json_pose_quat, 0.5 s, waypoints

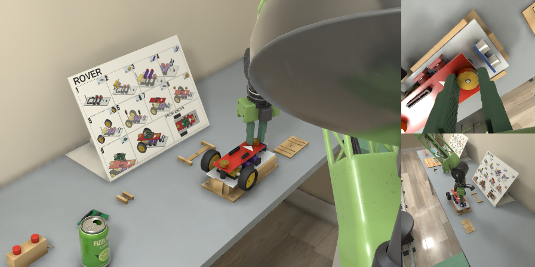R 889 -123 886, -1 1 -100, 12 -99 -1, 25. Base. Camera -384 533 1794, 79 -31 -53, -34 -94 4
{"arm": {"position": [0.889, -0.123, 0.886], "rotation": [0.003, -0.998, -0.059, 0.004], "gripper": 0.025}, "base": [0.000, 0.000, 0.000]}

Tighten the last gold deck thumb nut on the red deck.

{"arm": {"position": [0.889, -0.123, 0.887], "rotation": [0.003, -0.999, -0.039, 0.001], "gripper": 0.051}}
